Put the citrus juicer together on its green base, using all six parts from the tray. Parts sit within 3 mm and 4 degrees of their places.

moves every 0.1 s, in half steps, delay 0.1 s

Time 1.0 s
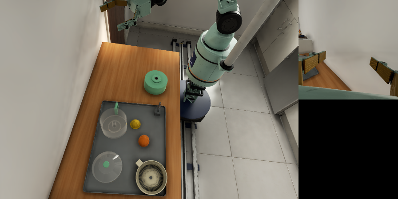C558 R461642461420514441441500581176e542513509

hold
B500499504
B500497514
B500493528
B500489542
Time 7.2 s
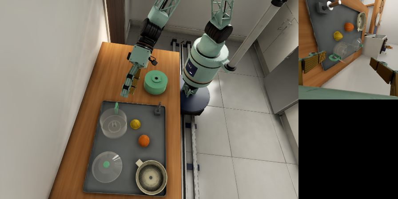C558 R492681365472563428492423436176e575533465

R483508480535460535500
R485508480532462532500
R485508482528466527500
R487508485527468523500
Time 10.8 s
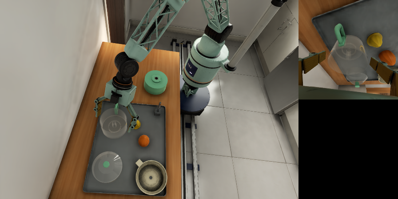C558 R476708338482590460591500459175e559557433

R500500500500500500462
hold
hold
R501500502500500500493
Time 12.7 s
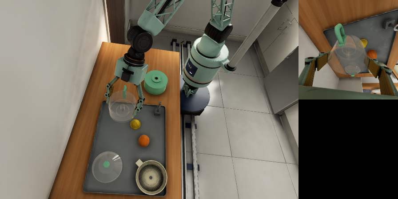C558 R488685355481589459591501459136e575538451

R567478587
R569482587
R569486589503500497500
R569490587
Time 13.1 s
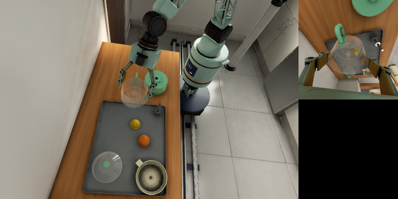C558 R503680373480589459591501458136e588527465

R567494589
R567496589504500494500
R569502589
R569508587
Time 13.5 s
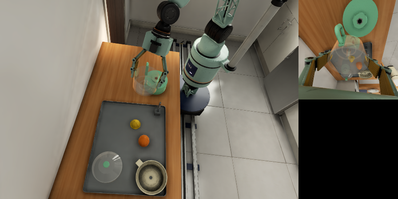C558 R517678392480589459591501458136e601520478

R562516580
R555524570503500497500
R537530549
R522530529
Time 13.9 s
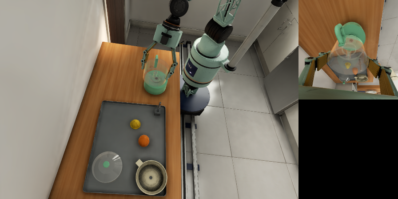C558 R530680409481589459590500457136e611516488

R508526512
R501518504
hold
R500502500
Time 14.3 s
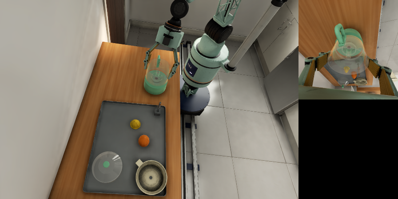C558 R533685413482590460591500458136e610517487

hold
hold
hold
R500502500
R501506502
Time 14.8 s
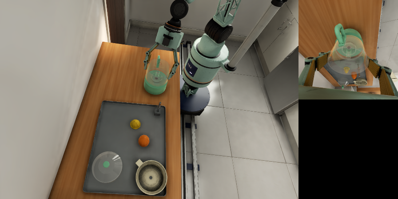C558 R533686413482590460591500458136e609517487

R501508502501500502500
R501508502
R500508500
R498510501502500499500
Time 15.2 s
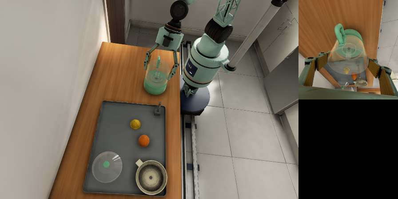C558 R533687413481590461591501458136e608517486

R500510500
R500508500
R500508500
R501508502
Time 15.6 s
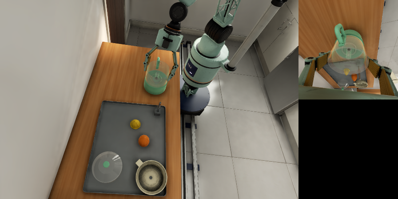C558 R533690413481590461591501458136e606518485

R501508502
hold
hold
hold
R500502500501500502529
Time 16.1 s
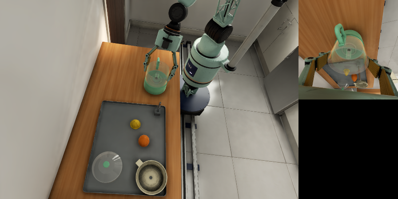C558 R533690413482590461591500457136e605518485

R500500500
hold
hold
hold
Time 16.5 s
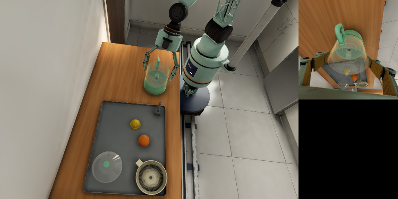C558 R533690413481590461590501457156e606518485

hold
hold
hold
R500486500
R499468498
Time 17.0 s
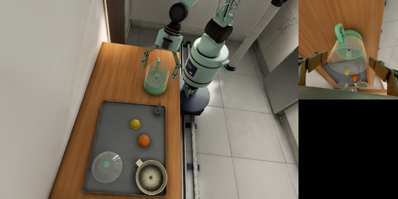C558 R533690413481590461591501457166e606518485

R501440497499498498500
R501422496
R501412489502492499500
R502414474502486499500
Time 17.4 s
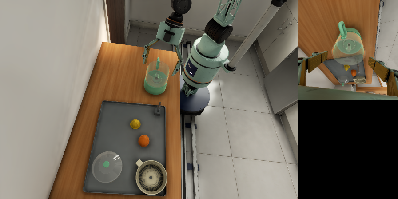C558 R534677412482590461591500459166e614515491

R503432457502484499500
R505454439502482499460
R507484418501478497460
R508508403501476497460
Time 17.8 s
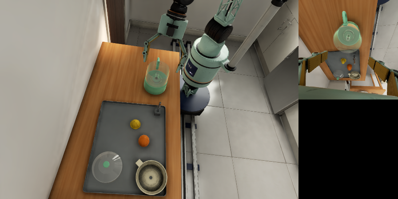C558 R534664402487591461595501470165e620514493

R508528396499474498460
R510542398497476497460
R507552405495480497460
R506554416496486499460
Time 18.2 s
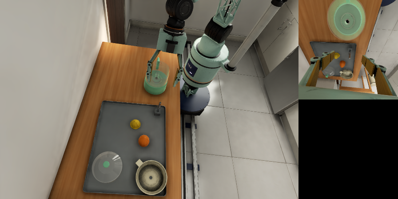C558 R536670381495592462599500487111e609518479

R505546439496492499460
R504536461494498500460
R502524480494500500471
R501516489
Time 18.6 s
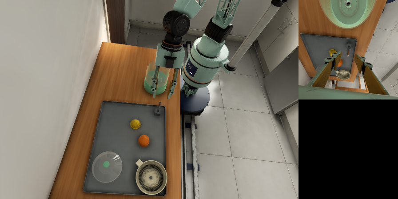C558 R537679370497592461600500492054e601523467

hold
hold
hold
R499512496500498500500
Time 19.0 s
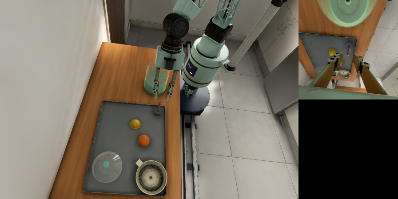C558 R537680369497592460600500492046e600523466

R499524490
R498542482500496500500
R499548479
R498546480500496500500
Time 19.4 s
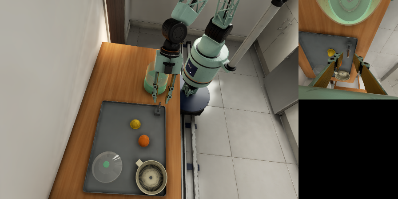C558 R537687367498592460600500494046e597525462

R498534486
R499524490
R500518494
R501508496
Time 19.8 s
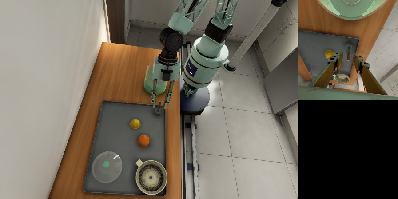C558 R536694364499592460600499496046e592529456

hold
hold
R500500500501500502461
hold
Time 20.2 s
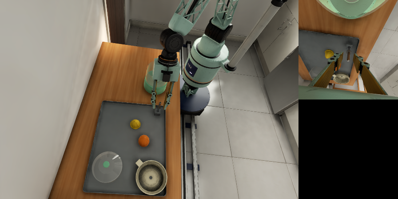C558 R536694363499592460600500496046e591530455

hold
hold
hold
hold
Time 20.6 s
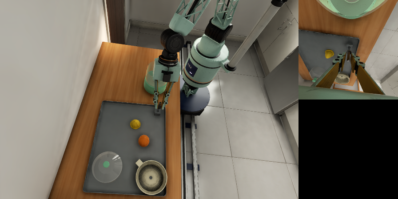C558 R536694363498592460600500496015e592529455

hold
hold
R501500502500500500496
hold
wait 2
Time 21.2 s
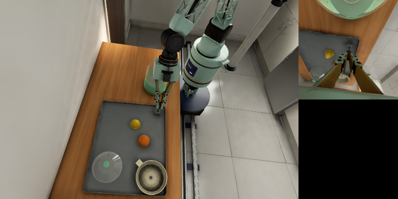C558 R536694363498592460600500496009e592529455

hold
hold
R500488500
R500472500
R500450500
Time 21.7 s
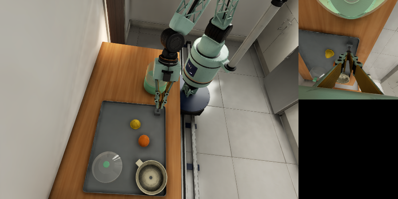C558 R536693363498592460600500496009e592529456

R500434500
R501416504
R501408508
R499402522
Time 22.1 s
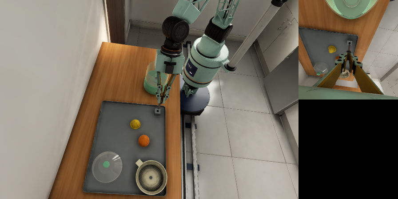C558 R536678364498592460600501496009e599525463

R497404537499502498500
R495412554
R495424569
R496440583500502500500
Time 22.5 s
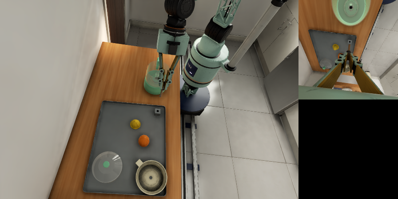C558 R536658373498591460600500495009e608519476

R495454594
R493468601
R492482604504502499500
R493500601
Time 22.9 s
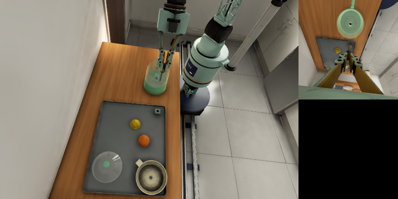C558 R535649393497591458600500493009e618515490

R493514595
R495530575
R499542553
R499546530
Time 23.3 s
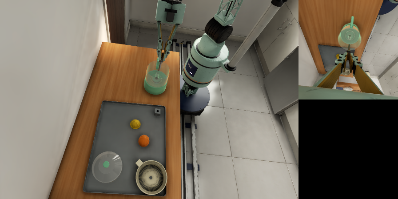C558 R534652411497591458600500493009e623514498

R498540513
R499528504
R500516500
hold
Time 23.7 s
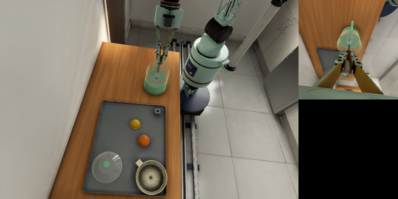C558 R534660413497592460600500493009e620514496

hold
hold
hold
R499508503
R499516503500502500500
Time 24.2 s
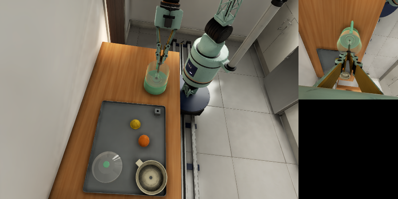C558 R534660413497592460600500493009e619514496

R499522503
R501522502
R500528500
R500532500
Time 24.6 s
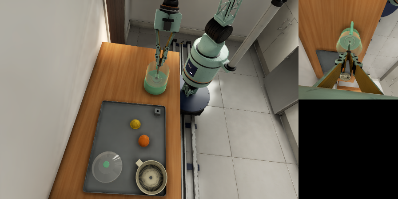C558 R534665414497592460600500492009e617515495

R500536500
R500536500
R500536500
R500534500
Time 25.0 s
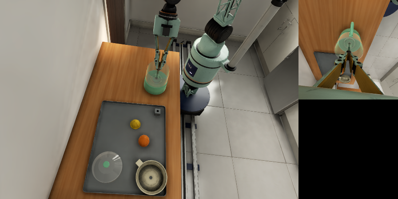C558 R533673414497592460600500492009e612516492

R501528502
R501520502
R500516500
R500514500
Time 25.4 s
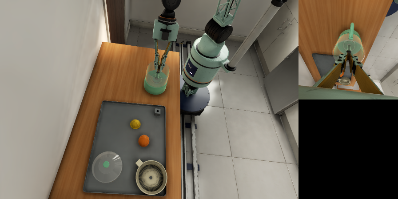C558 R534678414497592460600500492009e608517490

R500512500
R500508500
hold
hold
R500502500501500502527
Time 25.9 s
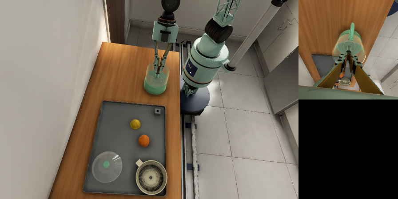C558 R533680414497592460600500492009e607517489

R500500500
hold
hold
hold
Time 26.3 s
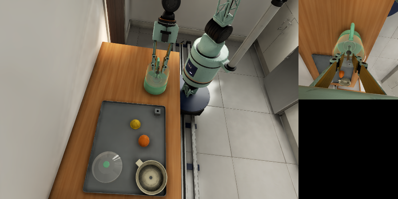C558 R533680414496592460600501492036e607517489

hold
hold
hold
hold
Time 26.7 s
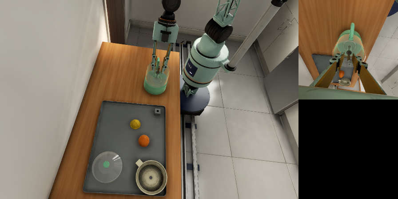C558 R533680414496592460600501492036e607517489

hold
R500486500
R500470500
R502460493
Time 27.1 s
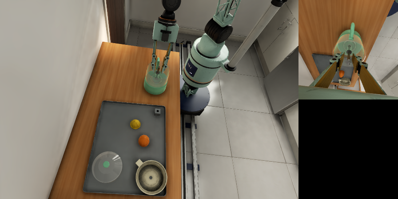C558 R533678414496592460600501492036e608517489

R499460484
R496466461
R494480439499498498500
R493496414499496498500
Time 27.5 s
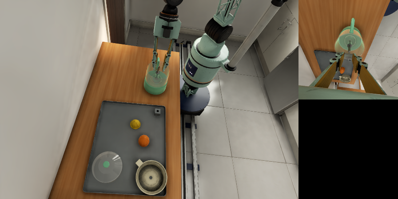C558 R533670408496592461600501492036e612516491

R492504399499492498500
R491510391497490499500
R491516389496488499540
R491520389496486499540
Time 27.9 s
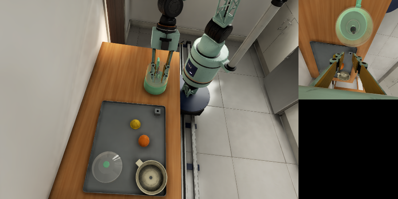C558 R531672387499593462600500498036e605519480

R491522391496484499540
R491524391494482500540
R494524392494480500540
R492528393494480500540
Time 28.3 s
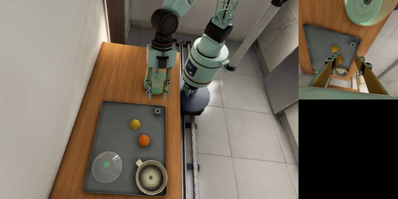C558 R529676364505593462599499510066e594526464

R492530393494480500540
R491530391491480499540
R491530391491480499540
R492532393491480499540
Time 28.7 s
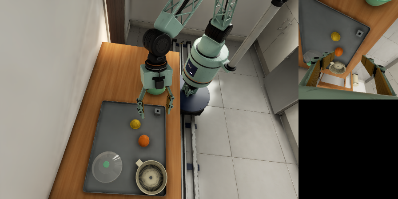C558 R528682341511592462597498525124e584535447

R494532392492480501540
R492532393492482501531
R492534393491482499500
R492536393491484499500
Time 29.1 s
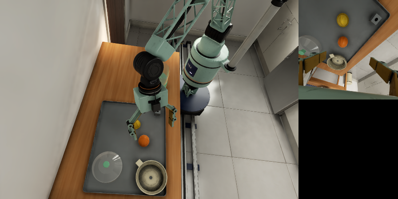C558 R526689319518591463592498539176e576548430

R494538392491488499500
R495538394492490501500
R493540397492492501500
R496544400492494501500
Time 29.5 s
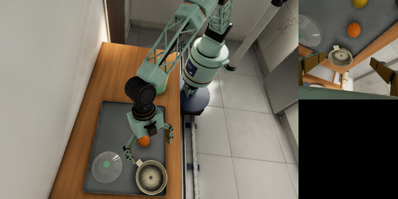C558 R525697297522590464588498548176e569564414

R498544410
R501540432
R504534454
R503522476
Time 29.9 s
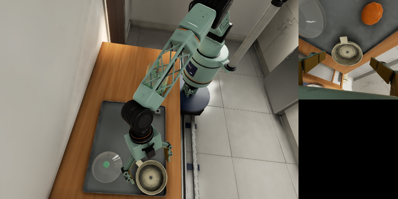C558 R525705280524590463586498550176e566579401

R499514490
R499506498
hold
hold
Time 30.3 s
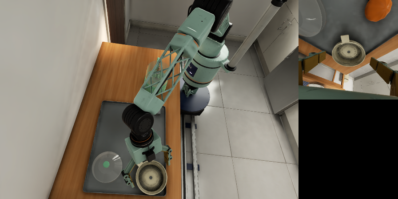C558 R525708278523589461587499550176e566582399

hold
hold
hold
R503510497
R506518494
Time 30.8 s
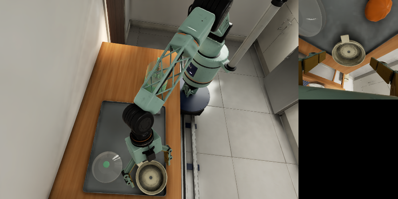C558 R525708278523589461587500550176e566581399

R507524489
R506522492498500501500
R506518492
R504514494
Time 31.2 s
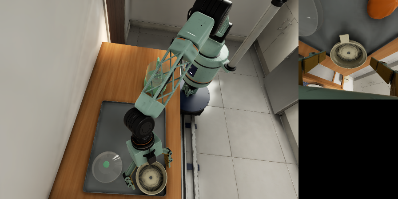C558 R526713276523589460587500550176e566584397

R503508495
hold
hold
R500500500500500500464
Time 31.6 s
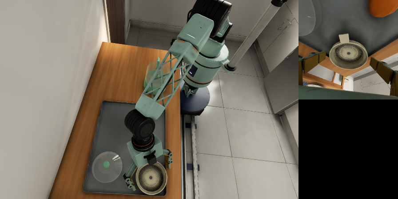C558 R527714276523589460587500550176e566585396

R500500500
hold
hold
hold
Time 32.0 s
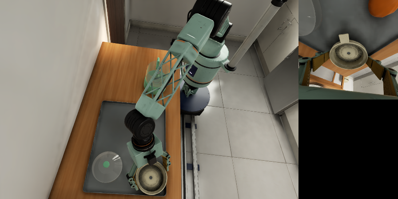C558 R527714276523589460587500550148e566585396

hold
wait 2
R501486502500500500490
R501470508
R502452525
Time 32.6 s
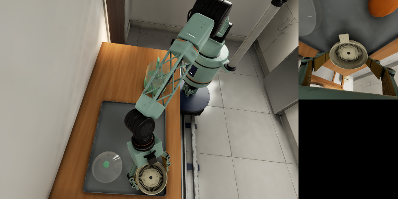C558 R527713276523589460587500550147e566584397

R502444546
R504442570502504499500
R504442587504506499500
R504448596506510498500
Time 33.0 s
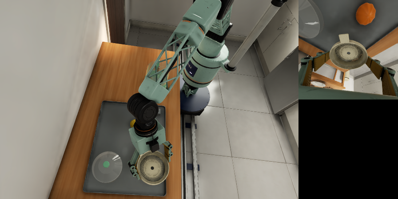C558 R527701287521589459588501547147e569572405

R503452598508512499500
R505456599510516499500
R504456602510518499500
R506460601510520499500
